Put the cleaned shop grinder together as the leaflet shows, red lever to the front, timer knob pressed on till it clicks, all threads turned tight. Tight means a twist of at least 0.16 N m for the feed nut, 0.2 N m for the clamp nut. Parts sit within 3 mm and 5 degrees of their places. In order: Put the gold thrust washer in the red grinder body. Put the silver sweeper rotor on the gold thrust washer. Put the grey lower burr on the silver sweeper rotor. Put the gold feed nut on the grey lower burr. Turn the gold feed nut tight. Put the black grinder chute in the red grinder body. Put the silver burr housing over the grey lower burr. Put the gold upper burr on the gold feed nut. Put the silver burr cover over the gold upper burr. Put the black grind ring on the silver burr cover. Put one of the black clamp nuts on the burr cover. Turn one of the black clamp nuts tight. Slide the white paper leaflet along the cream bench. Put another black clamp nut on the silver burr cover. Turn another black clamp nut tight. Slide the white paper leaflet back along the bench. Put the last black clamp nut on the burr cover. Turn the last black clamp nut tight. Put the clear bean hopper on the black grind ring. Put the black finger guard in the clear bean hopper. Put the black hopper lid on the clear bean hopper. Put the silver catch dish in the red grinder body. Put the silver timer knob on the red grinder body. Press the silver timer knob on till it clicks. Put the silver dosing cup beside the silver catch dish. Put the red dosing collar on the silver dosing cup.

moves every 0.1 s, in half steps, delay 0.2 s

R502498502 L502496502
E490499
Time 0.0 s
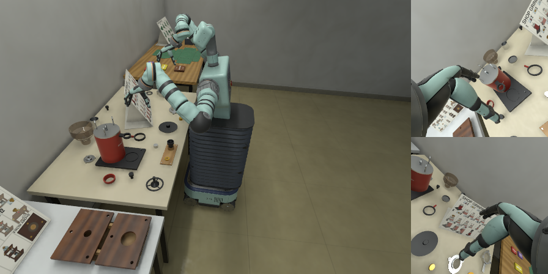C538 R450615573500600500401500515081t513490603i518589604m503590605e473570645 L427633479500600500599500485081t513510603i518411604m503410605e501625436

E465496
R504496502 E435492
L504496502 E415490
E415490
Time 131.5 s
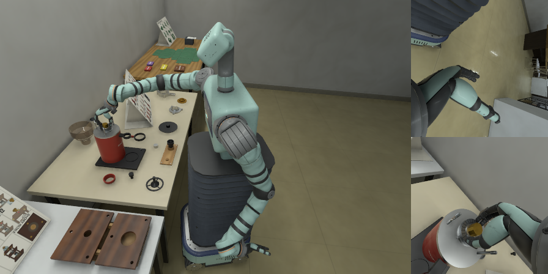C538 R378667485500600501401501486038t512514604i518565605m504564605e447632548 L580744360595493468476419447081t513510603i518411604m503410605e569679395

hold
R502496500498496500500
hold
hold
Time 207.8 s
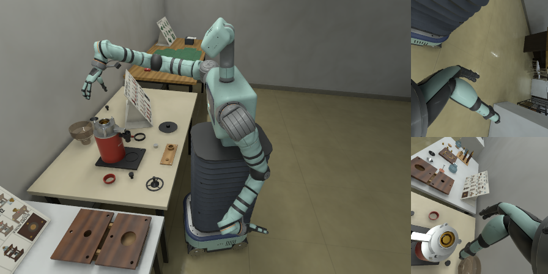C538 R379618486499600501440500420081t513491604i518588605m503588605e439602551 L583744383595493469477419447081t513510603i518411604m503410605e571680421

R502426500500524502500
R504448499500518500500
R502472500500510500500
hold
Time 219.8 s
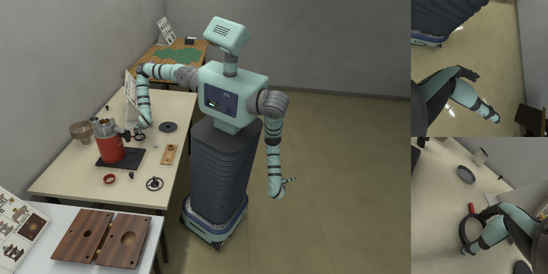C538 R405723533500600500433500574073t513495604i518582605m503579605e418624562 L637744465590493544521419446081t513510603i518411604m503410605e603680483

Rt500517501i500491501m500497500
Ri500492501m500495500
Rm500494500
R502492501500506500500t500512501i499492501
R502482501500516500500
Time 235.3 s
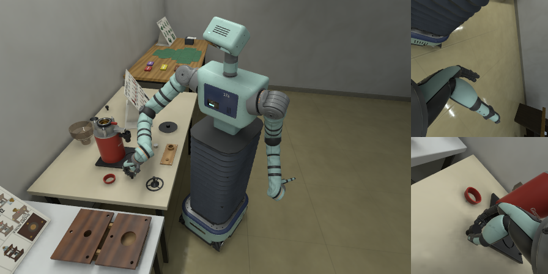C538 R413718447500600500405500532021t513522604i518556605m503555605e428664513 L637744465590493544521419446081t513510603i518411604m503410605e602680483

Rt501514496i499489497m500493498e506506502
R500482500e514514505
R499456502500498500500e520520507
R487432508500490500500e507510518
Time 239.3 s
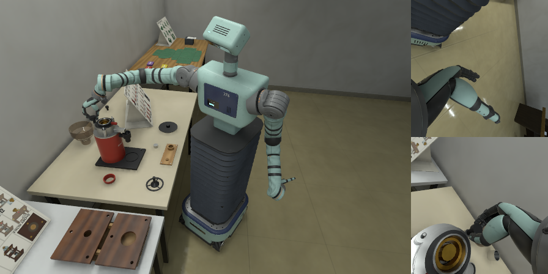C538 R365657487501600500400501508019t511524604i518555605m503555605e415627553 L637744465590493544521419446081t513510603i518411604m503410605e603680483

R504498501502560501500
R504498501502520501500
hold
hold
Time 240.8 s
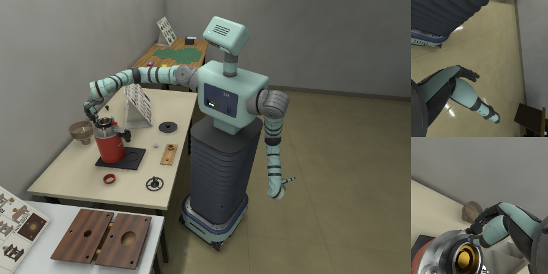C538 R365657487500600500415500552035t512516604i518564605m503563605e411623544 L637743465590493544521419446081t513510603i518411604m503410605e603680483

R480498503
R465500506e500522487
R467500507
R472498511
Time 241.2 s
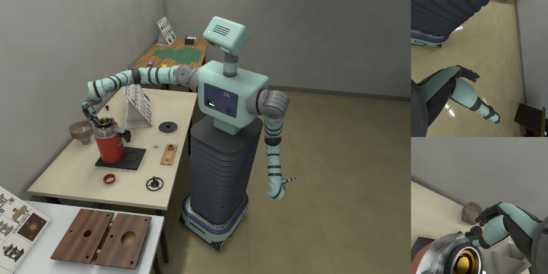C538 R361658487501600500414501552040t512511604i518564605m503564605e411625543 L637744465590493544521419446081t513510603i518411604m503410605e603680483

R481498518t500509500
R488498526t497511500
R500498530t495512500
R513498530t492511499
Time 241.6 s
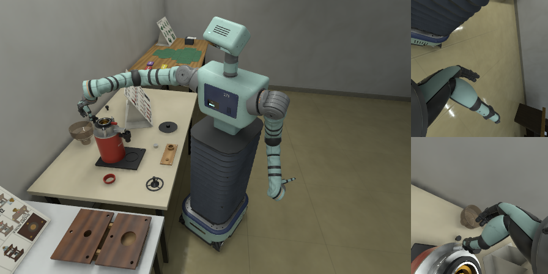C538 R356658489501600500415501552041t520510605i518564605m503564605e411626543 L637744464589493544521419446081t513510603i518411604m503410605e603680483

R523498523
R531498509t488498500
R530498493t492493501
R523498482502500501500t495491501
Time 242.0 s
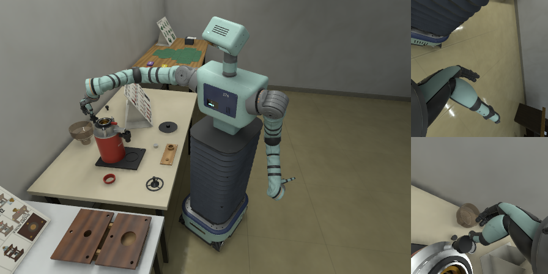C538 R359658494500600500415501552026t512525603i518564605m503564605e412624548 L637743465590493544521418446081t513510603i518411604m503410605e603680483

R511498476t498492501
R499498474t501493500
R491498478t505494501
R485498484t509497501
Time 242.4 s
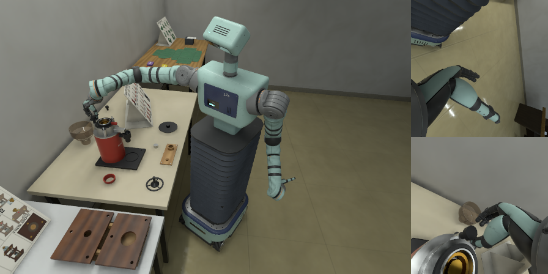C538 R362658490500600500415500552036t502515604i518564605m503564605e411624546 L637744465590493544521419446081t513510603i518411604m503410605e603680483

R478496493t512501501
R474498505t512506501
R478498516t510512500
R486498525t506515500e505504514
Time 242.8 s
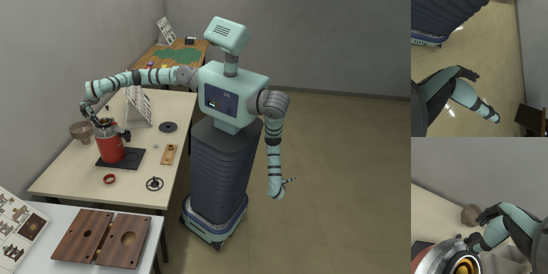C538 R358658488500600500415500552049t512503604i518564605m503564605e411626542 L637744465590494544521419446081t513510603i518411604m503410605e603680483

R498498529t501517499
R510496530t497515499
R520498523t494510499
R529498512t490502500
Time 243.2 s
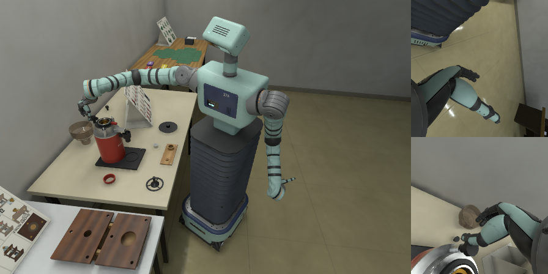C538 R357658492500600500415500553031t526520603i518564605m503564605e411625546 L637743464589493544521419446081t513510603i518411604m503410605e603680483

R530498497t490495502
R526500485t488489503
R518502473t489484503
R506502469t493480503
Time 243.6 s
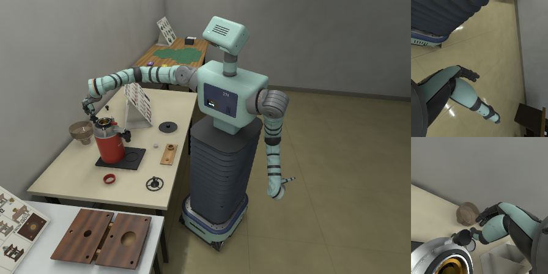C538 R361658493500600500415500553019t513532601i518564605m503564605e412623548 L637743465590494544521418446081t513510603i518411604m503410605e603680483

R492500471t500480502
R482500477t505485502
R479498492t509491501
R477498508t511499501
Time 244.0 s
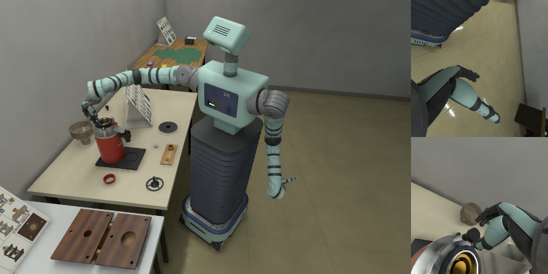C538 R361658488500600500415500552043t502508603i518564605m503564605e411626543 L637744465590494544521419446081t513510603i518411604m503410605e603680483

R481498518t511505501
R487496523t508511501
R497498528t503515500
R508498529t498518500e506496525
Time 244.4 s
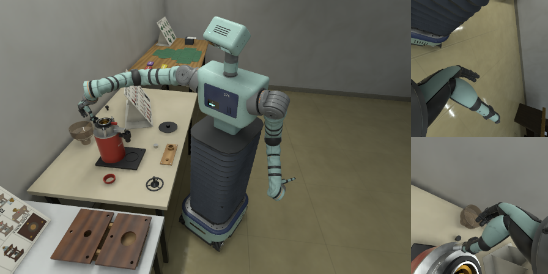C538 R357658489500600500415500552052t518499604i518564605m503564605e411626543 L637744465589493544521419446081t513510603i518411604m503410605e603680483

R518498526t495520500e506496525
R523498520t490520500
R523498510t487520500
R520498500t482519499
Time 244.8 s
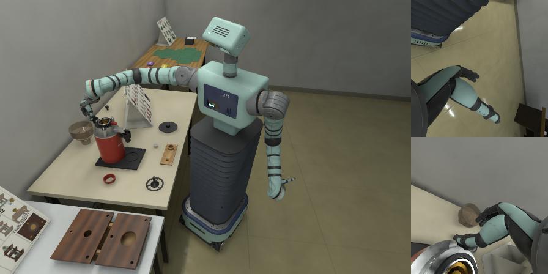C538 R360658491500600500415500553044t532508603i518564605m503564605e412624547 L637744464589493544521419446081t513510603i518411604m503410605e603680483

R512498494t482517499
R502498487t481515498
R490498487t483514498
R480500493t483514496
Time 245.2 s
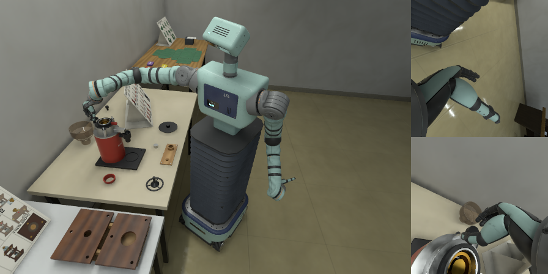C538 R363658489500600500415500553036t521515605i518564605m503564605e411625545 L637744465590493544521419446081t513510603i518411604m503410605e603680483

R476498505t484514496
R474498515
R478498526
R489498534
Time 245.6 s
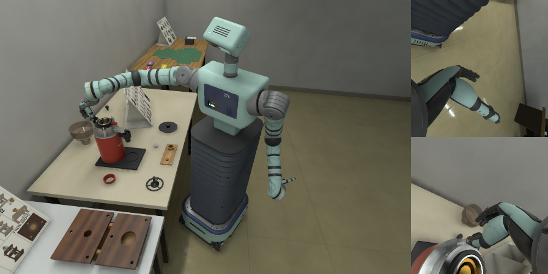C538 R358658487500600500415500553036t513516604i518564605m503564605e410626542 L637744464590493544521419446081t513510603i518411604m503410605e603680483

R502498537t487509496
R514496528t493499499
R522494514t506489503
R526496499t510487504e504502511
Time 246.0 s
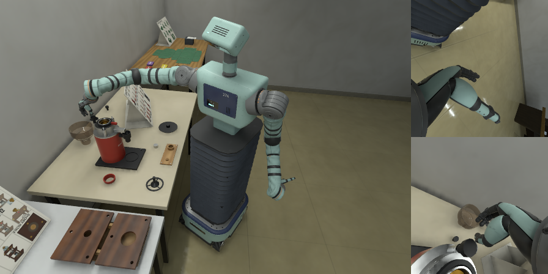C538 R357658494500600500415500552022t501529600i518564605m503564605e412625547 L637743465590494544521418446081t513510603i518411604m503410605e603680483

R523498490t510488503e502502501
R518498486t506493501e498500493
R511498478t506493501
R504498475t506495501
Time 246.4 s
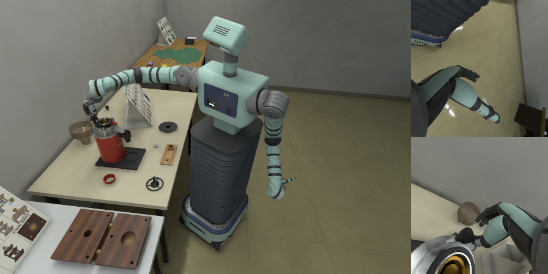C538 R362658492500600500415500552033t508518604i518564605m503564605e412624548 L637743465590493544521418446081t513510603i518411604m503410605e603680483

R500496480t508496501
Rt510499501
Rt509502500
Rt506504500
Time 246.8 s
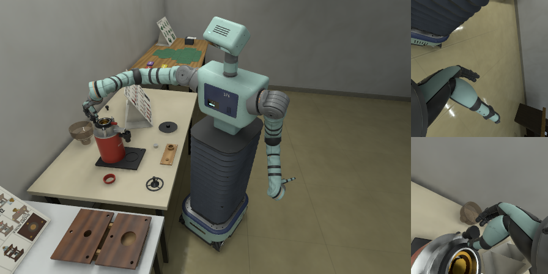C538 R363658489500600500415500552041t512510605i518564605m503564605e411626545 L637744465590493544521419446081t513510603i518411604m503410605e603680483

R499496502t503505500
R492496497t501506500
R484496491t500507500
R478496496t500509499
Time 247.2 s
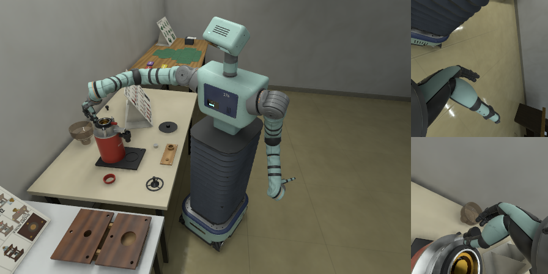C538 R362659488500600500415500552042t516509605i518564605m503564605e411626544 L637744465590493544521419446081t513510603i518411604m503410605e602680483

R475498506t499509499
R482498517t497509499
R492496524t496507499
R504494528t494505499
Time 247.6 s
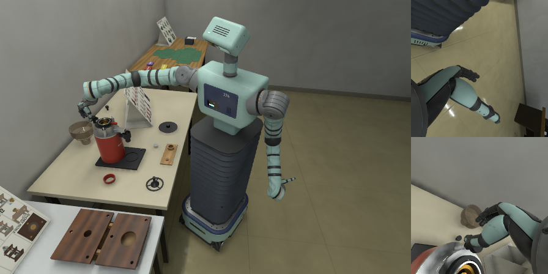C538 R357659488500600500415500552036t518515604i518564605m503564605e411627542 L637743464590493544521419446081t513510603i518411604m503410605e602680483

R515496526t492502500
R524498518t490497500
R529498505t491492501
R527498490t494490501
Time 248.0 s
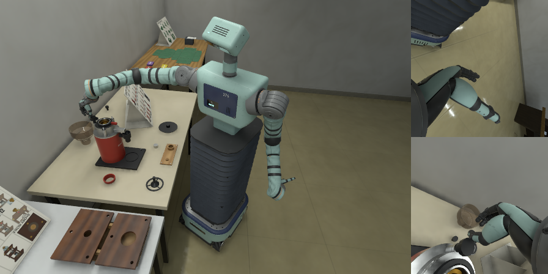C538 R358658494500600500415500553026t514526603i518564605m503564605e412625548 L637743465590493544521418446081t513510603i518411604m503410605e603680483

R522498481t498489501
R512498477t501490501
R502498474t504492501
R491498478t506494501
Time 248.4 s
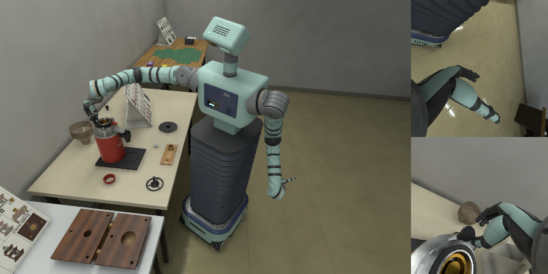C538 R362659491500600500415500552035t505516603i518564605m503564605e412624547 L637744465590493544521419446081t513510603i518411604m503410605e603680483

R483498482t509498501
R478498493t510503501
R476498505t509507501e500514490
R481496516t507511500
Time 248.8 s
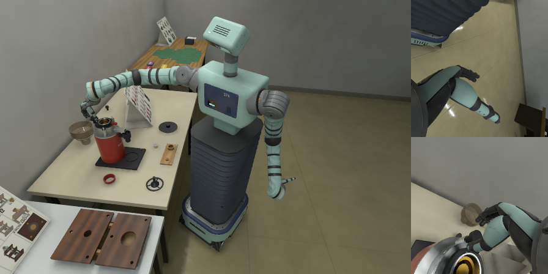C538 R359659487500600500415500552047t510504604i518564605m503564605e411626542 L637744465590493544521419446081t513510603i518411604m503410605e603680483

R489496524t503513500
R500498530t499513500
R511496528t496512500
R523498520t490508500
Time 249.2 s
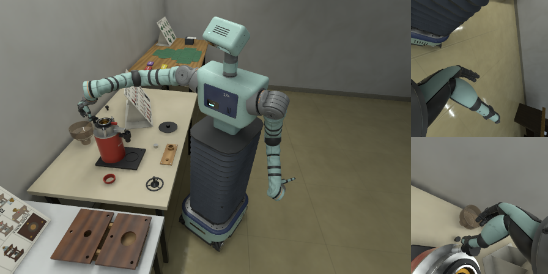C538 R356659491500600500415500553038t524513604i518564605m503564605e411627544 L637743464589493544521419446081t513510603i518411604m503410605e603680483

R530498510t488501500
R531500496t487494500
R525500484t489488501
R515500474t493484502
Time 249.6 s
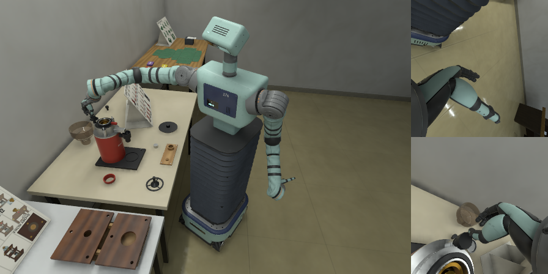C538 R360658494500600500415500553021t514530602i518564605m503564605e412624548 L637743465590493544521418446081t513510603i518411604m503410605e603680483

R506500469t498483502
R492498474t503485501
R482498481t507490501
R478498493t510496501
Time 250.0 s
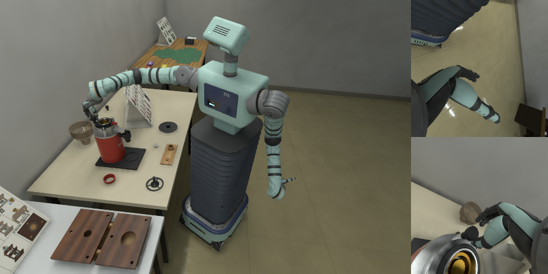C538 R362659489500600500415500552039t503512603i518564605m503564605e411626544 L637744465590494544521419446081t513510603i518411604m503410605e603680483

R478498506t510502501
R482496517t507508501
R489496524t504511500
R498496529t500515500
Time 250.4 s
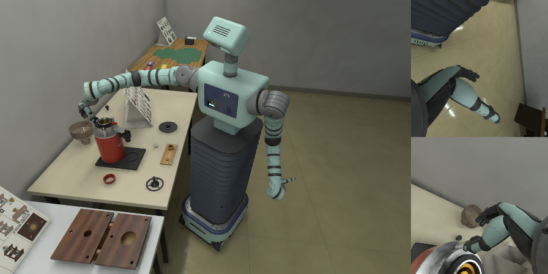C538 R357659488500600500415500552050t515502604i518564605m503564605e411627542 L637744465589493544521419446081t513510603i518411604m503410605e603680483

R508496529t497517500
R519496524t494518500
R526496519t489519500e506498519
R526498509t485518499
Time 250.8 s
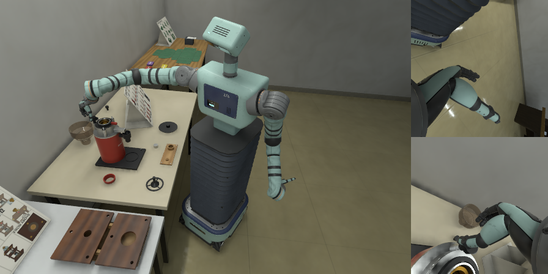C538 R358659491500600500415500553044t530507604i518564605m503564605e412625546 L637744464589493544521419446081t513510603i518411604m503410605e603680483

R522498501t481515500
R515498494t478511499
R506496489t477508499
R494496488t479506499
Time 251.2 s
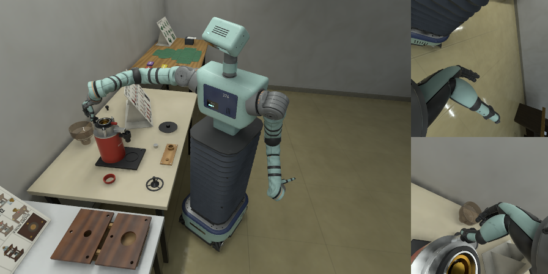C538 R362659490500600500415500553032t528519604i518564605m503564605e411625546 L637743464590493544521419446081t513510603i518411604m503410605e603680483

R486498492t480504499
R482498501t478504497
R480498513t480504497
R482496524
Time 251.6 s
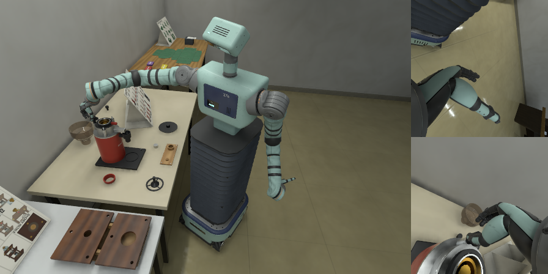C538 R359659487500600500415500553034t514517604i518564605m503564605e411627542 L637744464590493544521419446081t513510603i518411604m503410605e603680483

R489496532t484509496
R498496539
R510494543t482514496
R524494541
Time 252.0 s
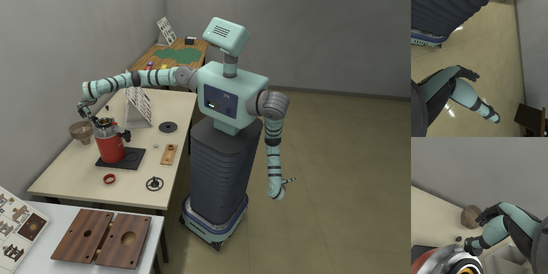C538 R356659489500600499415500553043t517509605i518564605m503564605e411626544 L637744464589493544521419446081t513510603i518411604m503410605e603680483

R536494532t476517495
R541498516t475514495
R541498496
R528498479t474501497
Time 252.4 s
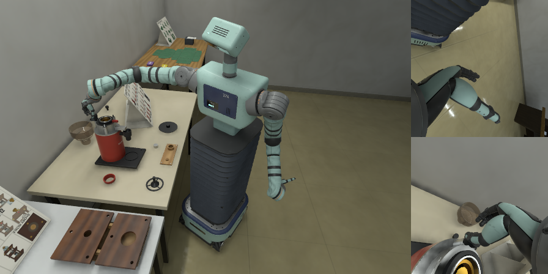C538 R362658492499600499416500554027t520525603i518564605m503564605e412623549 L637743464590493544521419446081t513510603i518411604m503410605e603680483

R512498471t476501496e493520467
R501498476t500497501
Rt511492503
Rt514492504
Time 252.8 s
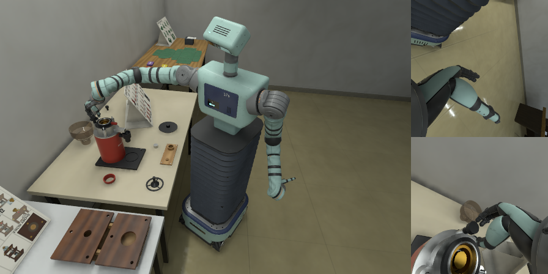C538 R365658488500600500415500553028t495524600i518564605m503564605e411625544 L637744465590494544521418446081t513510603i518411604m503410605e603680483

Rt512494502
Rt508497501
hold
R503494502
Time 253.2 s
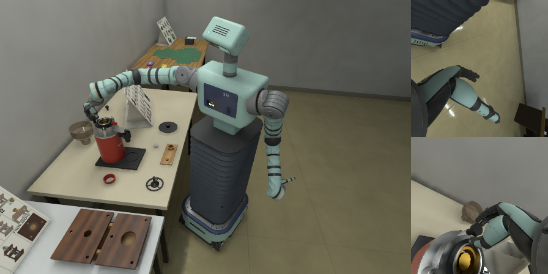C538 R365658487500600500415500552036t511515604i518564605m503564605e411625544 L637743465590493544521419446081t513510603i518411604m503410605e603680483

R503494502
hold
hold
hold
R504494498500494500500
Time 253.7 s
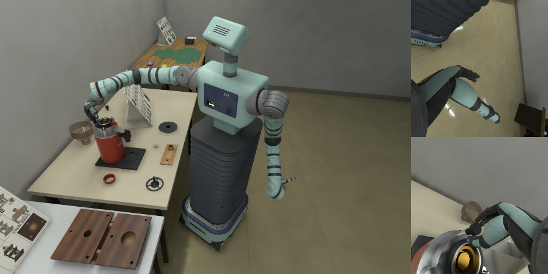C538 R365658487500600500415500552036t513515604i518564605m503564605e411625544 L637743465590493544521419446081t513510603i518411604m503410605e603680483

R504494498500466500500
R503496500498436499500
R503496502500424500500
R503494502499422502500e527526551
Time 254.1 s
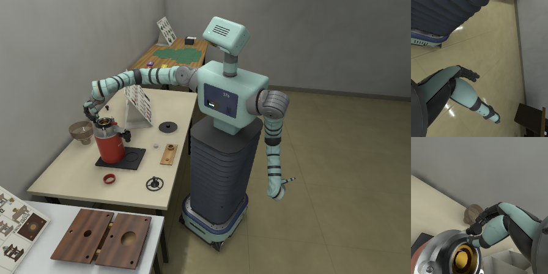C538 R365658487501600500404501529036t513515604i518564605m503564605e413627549 L637744465590493544521419446081t513510603i518411604m503410605e603680483

R503496502499422502500
R502498501500422500500
R503496500500420500500e522530524
R503496500499426502500
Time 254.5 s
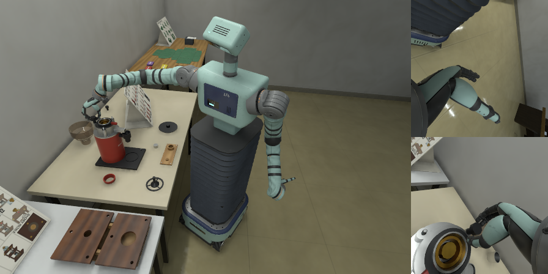C538 R365658487501600500405501469036t513515604i518564605m503564605e419632559 L637744465590493544521419446081t513510603i518411604m503410605e603680483

R502496501499454502500
hold
hold
hold
